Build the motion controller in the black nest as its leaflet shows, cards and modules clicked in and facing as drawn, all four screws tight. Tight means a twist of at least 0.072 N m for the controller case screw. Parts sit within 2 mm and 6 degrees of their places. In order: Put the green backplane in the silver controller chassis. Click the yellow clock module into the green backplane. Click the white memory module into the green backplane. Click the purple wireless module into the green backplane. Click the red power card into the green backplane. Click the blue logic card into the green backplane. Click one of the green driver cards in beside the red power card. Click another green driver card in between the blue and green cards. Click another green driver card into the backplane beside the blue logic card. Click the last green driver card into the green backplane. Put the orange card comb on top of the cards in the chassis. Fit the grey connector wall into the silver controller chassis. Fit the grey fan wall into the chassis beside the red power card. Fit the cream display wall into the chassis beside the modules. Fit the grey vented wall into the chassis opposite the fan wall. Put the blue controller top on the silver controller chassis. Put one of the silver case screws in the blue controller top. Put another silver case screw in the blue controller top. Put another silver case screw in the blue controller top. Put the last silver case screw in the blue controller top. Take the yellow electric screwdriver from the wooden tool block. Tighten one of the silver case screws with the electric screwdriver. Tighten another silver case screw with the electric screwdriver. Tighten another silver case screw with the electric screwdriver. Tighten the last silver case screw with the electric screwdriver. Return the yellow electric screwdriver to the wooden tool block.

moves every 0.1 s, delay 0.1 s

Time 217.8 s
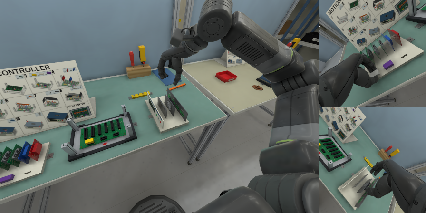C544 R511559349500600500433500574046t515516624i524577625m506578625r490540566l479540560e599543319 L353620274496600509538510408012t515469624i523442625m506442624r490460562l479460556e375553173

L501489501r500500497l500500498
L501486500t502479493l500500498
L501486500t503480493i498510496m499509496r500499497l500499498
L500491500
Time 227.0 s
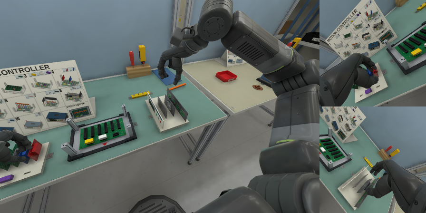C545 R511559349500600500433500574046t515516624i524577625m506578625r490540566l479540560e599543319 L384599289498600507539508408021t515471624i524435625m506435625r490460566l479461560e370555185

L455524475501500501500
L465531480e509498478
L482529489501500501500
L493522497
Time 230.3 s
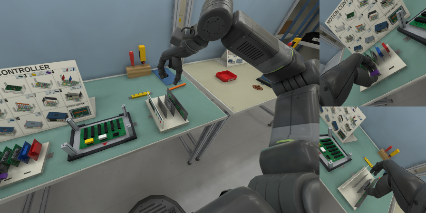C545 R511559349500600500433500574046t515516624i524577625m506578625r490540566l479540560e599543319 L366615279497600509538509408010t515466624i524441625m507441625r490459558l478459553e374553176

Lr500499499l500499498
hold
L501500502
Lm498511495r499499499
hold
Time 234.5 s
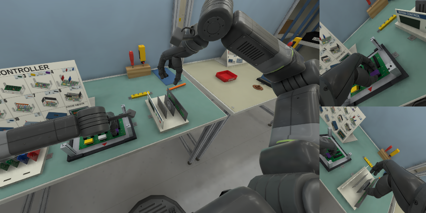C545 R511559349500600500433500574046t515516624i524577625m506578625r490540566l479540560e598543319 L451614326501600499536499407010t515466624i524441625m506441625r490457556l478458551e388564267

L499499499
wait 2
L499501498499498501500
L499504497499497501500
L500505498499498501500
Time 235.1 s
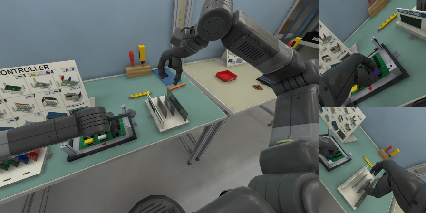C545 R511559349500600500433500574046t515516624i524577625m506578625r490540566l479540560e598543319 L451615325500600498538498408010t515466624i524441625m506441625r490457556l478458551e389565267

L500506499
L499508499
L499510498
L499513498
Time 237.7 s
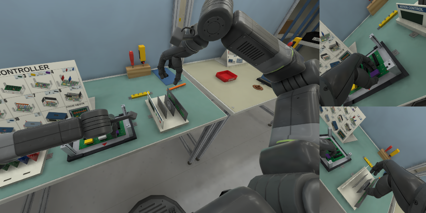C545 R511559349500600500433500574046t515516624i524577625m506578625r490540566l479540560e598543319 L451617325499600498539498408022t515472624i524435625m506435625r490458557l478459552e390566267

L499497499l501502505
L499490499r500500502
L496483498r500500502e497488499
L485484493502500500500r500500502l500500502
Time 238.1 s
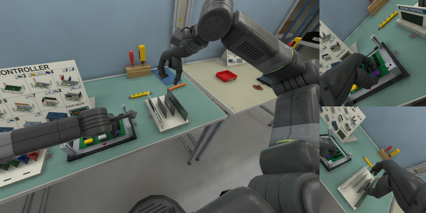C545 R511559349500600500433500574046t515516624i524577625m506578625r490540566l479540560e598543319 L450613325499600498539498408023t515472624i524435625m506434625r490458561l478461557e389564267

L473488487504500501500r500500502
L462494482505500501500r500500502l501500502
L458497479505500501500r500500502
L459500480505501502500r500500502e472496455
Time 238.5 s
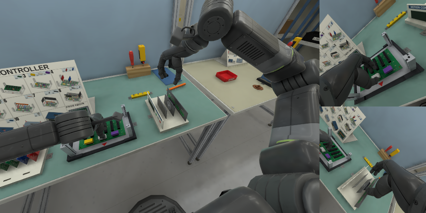C545 R511559349500600500433500574046t515516624i524577625m506578625r490540566l479540560e598543319 L436610319498600504539504408023t515472624i524435625m506434625r490458563l479461559e378563254

L464501483504501502500
L475505488503500501500
L488509493r500501501
L496507497
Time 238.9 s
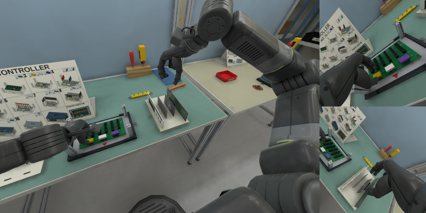C545 R511559349500600500433500574046t515516624i524577625m506578625r490540566l479540560e599543319 L426613315497600508538509408023t515472624i524435625m506434625r490459565l479461559e372563241

Lr500501501
hold
hold
L500502499
L500505499
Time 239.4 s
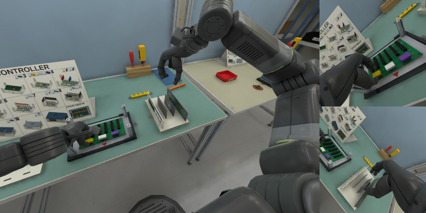C545 R511559349500600500433500574046t515516624i524577625m506578625r490540566l479540560e599543319 L425614314496600508538509408023t515472624i524435625m506434625r490460566l479461559e372563241

L501507499
L501506499
L500503499
hold
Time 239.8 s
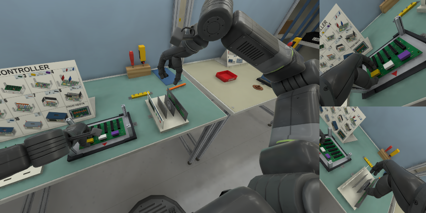C545 R511559349500600500433500574046t515516624i524577625m506578625r490540566l479540560e599543319 L426616314496600508538509408023t515472624i524435625m506434625r490460566l479461559e372565241

hold
Lt500498500i500502500m500503500
Lt500495500i500504500m500505500
Li500504500m500505500
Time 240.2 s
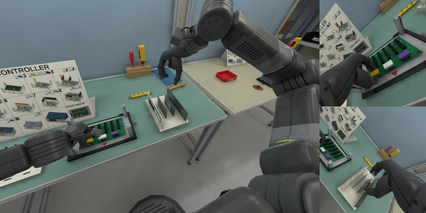C545 R511559349500600500433500574046t515516624i524577625m506578625r490540566l479540560e599543319 L426617314496600508538509408019t515470624i524437625m506437626r490460566l479461559e372565241

Lt500496500i500505500m500505500
Lt500496500i500505500m500500499
Lt501500500i499500500m500502499
Lt501492498i499503499m500505498r500500499l500500499
Lt502484494i498507497m500510496r500500497l500500497
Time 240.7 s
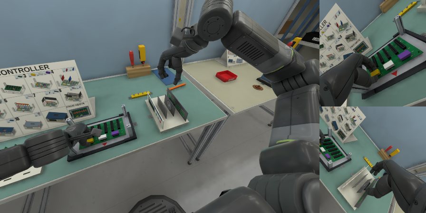C545 R511559349500600500433500574046t515516624i524577625m506578625r490540566l479540560e599543319 L425616314496600508538509408013t515467624i524439626m506439625r490460565l479461559e372565241

L500500499t502478492i498511496m499512495
L500503499r500500497l501500497
L500507499i498511496m499512495r500500497l501499498
L500510499l501499498
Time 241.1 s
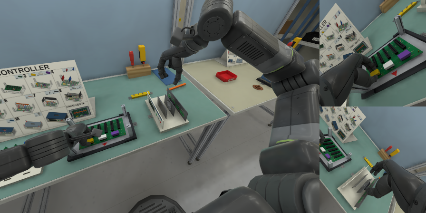C545 R511559349500600500433500574046t515516624i524577625m506578625r490540566l479540560e598543319 L425617315496600509538510408010t515466624i523441625m506440625r490460561l479460555e372565241

L500512499500500500500r500499497l500500498
L500512499
Lt503479492r500499497l500500498
L499508499
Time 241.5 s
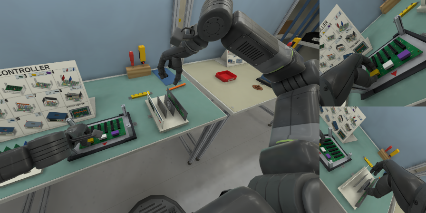C544 R511559349500600500433499574046t515516624i524577625m506578625r490540566l479540560e598543320 L425617315496599510538511408010t514466624i523441625m506440625r490459558l479460553e372566242

L499504499
L499501499r500499499l500499499
L500498499
hold
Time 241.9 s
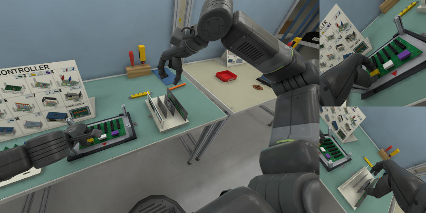C545 R511559349500600500433500574046t515516624i524577625m506578625r490540566l479540560e599543319 L426617314496600509538510408010t515466624i523441625m506440625r490458557l478459552e372565241

L500499499r500499499l500499499
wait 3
Lt501489497i500505499m500506498
Lt499500500i500501500m500501500
Lt500501500i500499500m500499500
Lt500501500i499498500m500498500
Lt500502500i500498500m500498500
Lt500502500i500497500m500497500
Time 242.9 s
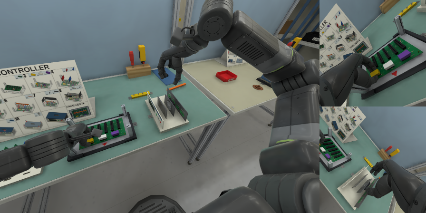C545 R511559349500600500433500574046t515516624i524577625m506578625r490540566l479540560e599543319 L426617314496600509538510408015t515468624i523438625m506438626r490457556l478458551e372565241

Lt500503500
Li500498500m500497500r500501504l500501503
Li500498500
Lr500503504l501502506
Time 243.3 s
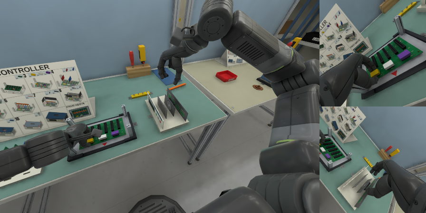C545 R511559349500600500433500574046t515516624i524577625m506578625r490540566l479540560e599543319 L426617314496600509538510408021t514471624i523435625m506434626r490458559l478459553e372565241

L500494499i501499500r500501505l500501503
L500485499t501501500r500501505l500500503
L500474499r500500504l500500502e499485501
L500465499t500501500e499480501
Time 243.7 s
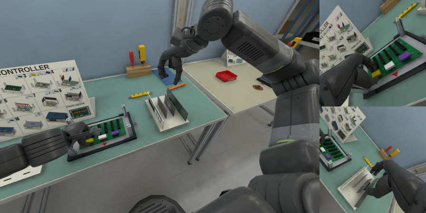C545 R511559349500600500433500574046t515516624i524577625m506578625r490540566l479540560e599543319 L426612314496600509538510408023t515472624i524434625m506434626r490460565l478460557e372563241

L500464499r500500501l501501502e499480501
L500470499
L500481499
L500491500
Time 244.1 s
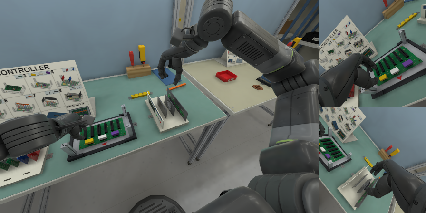C545 R511559349500600500433500574046t515516624i524577625m506578625r490540566l479540560e599543319 L426600314496600509538510408023t515472624i524434625m506434626r490460566l479461559e371556241

hold
hold
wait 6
Lt500501501i500498501m500501499
Lt500509502i499488502m499509493
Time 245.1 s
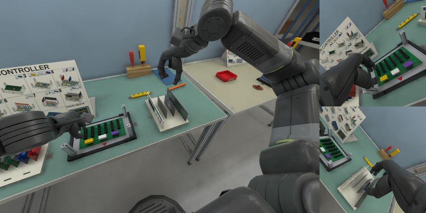C545 R511559349500600500433500574046t515516624i524577625m506578625r490540566l479540560e599543319 L426599315496600509538510408023t515473624i524434626m506434625r490460566l479461559e372556241

Lt500523502i497474502m499521476
Lt500533499i494467498m500521460
Lt501530497i495473496m501510465
Li494486496m501501477
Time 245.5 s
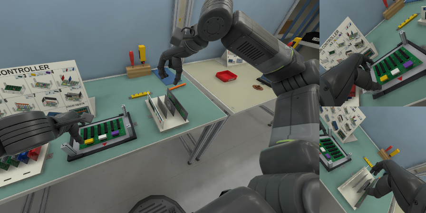C545 R511559349500600500433500574046t515516624i524577625m506578625r490540566l479540560e599543319 L426599315496600509538510408061t515505625i519399626m506457586r490460566l479461559e372556241

Lt500508498m500500489
hold
Lm500500497
hold
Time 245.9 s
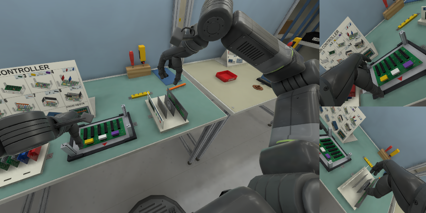C545 R511559349500600500433500574046t515516624i524577625m506578625r490540566l479540560e599543319 L426599315496600509538510408072t515512623i515395624m506456575r490460566l479461559e372556241

Lt500497501i500502501
L499494499
L497486498t500499500i500505501
L483485495498500501500t500496501i500511501
L466491492497500503500t500491501i500513501
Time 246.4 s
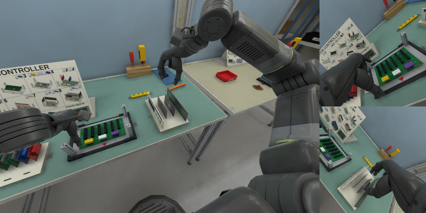C545 R511559349500600500433500574046t515516624i524577625m506578625r490540566l479540560e598543319 L423595314496600508538509408065t515509624i515402625m506456574r490460566l479461559e371554239

L451501490496500503500t500486500i500513500
L444509488495500503500i500512500
L441513487494500503500t500490500i500510500e493501459
L441515487494500504500t500489500i500505500e495500462
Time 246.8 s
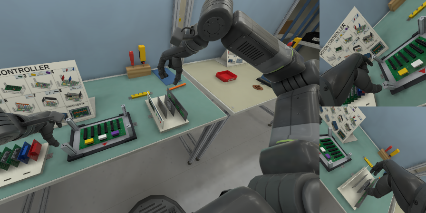C545 R511559349500600500433500574046t515516624i524577625m506578625r490540566l479540560e599543319 L401598310491600501538504408042t515495624i515418625m506456574r490460566l479461559e367555223

L446515488495499504500t500494500i500503500
L452516489496499503500t500497500
L466515493498500502500i500502500
L480514496499500502500t500492499i501509499m500500498r500500499l500500499
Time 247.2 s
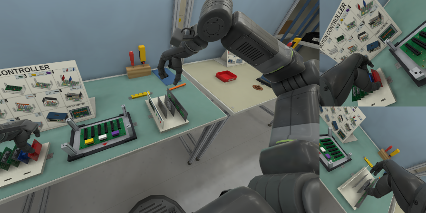C545 R511559349500600500433500574046t515516624i524577625m506578625r490540566l479540560e599543319 L381605305487599495538500408034t515488625i515421625m506456574r490460566l479461559e366556212

L492510498t500498500i499500500m501500500r500500501l500500501
Li500497500m500500501l500500501
Lm500500501
hold
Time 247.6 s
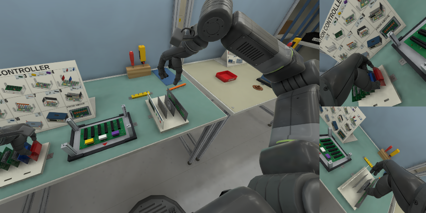C545 R511559349500600500433500574046t515516624i524577625m506578625r490540566l479540560e599543319 L379608305486599494538500408032t515486624i515421625m506456574r490460567l479461560e366557211

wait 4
L502498500
hold
hold
hold
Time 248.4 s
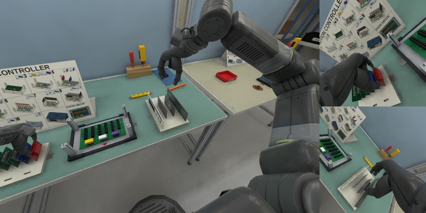C545 R511559349500600500433500574046t515516624i524577625m506578625r490540566l479540560e599543319 L379608305486599494538500408032t515486625i515420625m506456574r490460567l479461560e366557211

L500506500
L500513500
L500515499
L500512499
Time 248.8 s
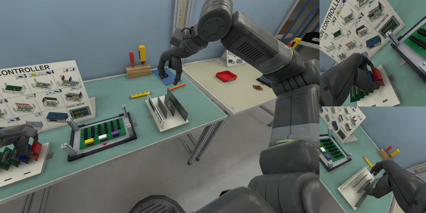C545 R511559349500600500433500574046t515516624i524577625m506578625r490540566l479540560e599543319 L379611305486599494538500408033t515486625i515420625m506456574r490460567l479461560e366558211

L500507499
hold
hold
Lt500496500i500503500
